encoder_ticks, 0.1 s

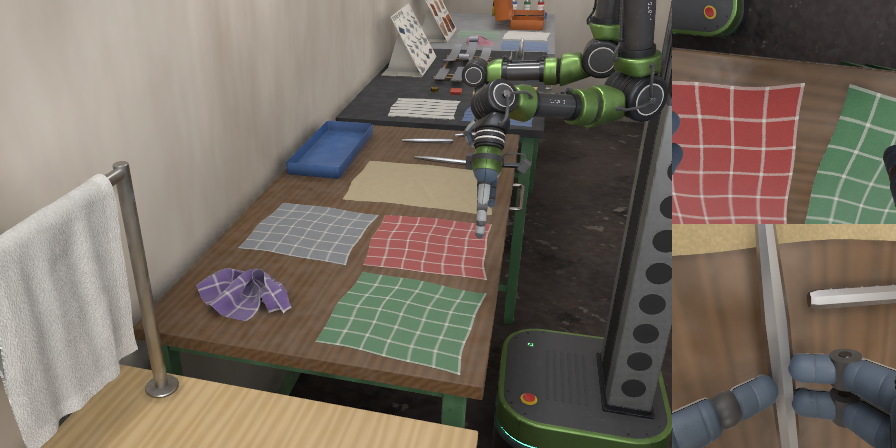R joints 5 -9 95 -1 -115 -2, 367 -244 883, 18 0 -98, 98 -5 18, 6, tips 0 -12 128, 12 11 130, -12 11 130. L joints 33 -17 117 -33 -78 -122, 310 439 983, 0 0 -100, 0 100 0, 126, tips 0 75 145, 12 -74 147, -12 -74 147. Torso joints 813. Base. Camera 252 1702 1585, 26 -86 -45, -96 -28 -3
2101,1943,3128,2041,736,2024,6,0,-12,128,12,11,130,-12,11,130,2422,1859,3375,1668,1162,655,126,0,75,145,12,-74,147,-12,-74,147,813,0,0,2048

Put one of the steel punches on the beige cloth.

2075,1946,3127,2055,742,2053,0,0,-7,125,12,6,127,-12,6,128,2422,1859,3374,1668,1163,655,126,0,75,145,12,-74,147,-12,-74,147,813,0,0,2048
